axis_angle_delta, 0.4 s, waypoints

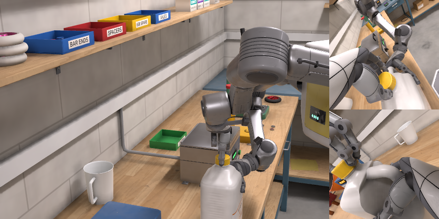R 321 -252 158, 66 69 -29, 68 -72 -14, 104, tips 8 -14 131, 26 119 132, 7 116 134, -11 118 129. L 324 -245 270, 0 0 -100, 57 82 0, 42, tips 14 -20 134, 26 -77 135, 6 -79 135, -11 -47 60. Camera 1002 866 853, -38 -87 -31, -91 41 -3

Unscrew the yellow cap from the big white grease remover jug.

right position: 0.0 0.0 0.0; rotation: 0.52 0.81 -0.28 0.4; gripper: 10.0; thumb: -0.6 2.5 0.2; index: -0.2 -3.1 0.7; middle: 0.0 -1.3 0.1; ring: -0.1 -1.3 0.4
left position: 0.0 0.0 0.0; rotation: 0.73 -0.68 0.01 0.1; gripper: 4.6; thumb: 0.0 0.3 0.0; index: 0.0 -0.4 0.0; middle: 0.0 -0.4 0.0; ring: 0.0 0.0 0.0
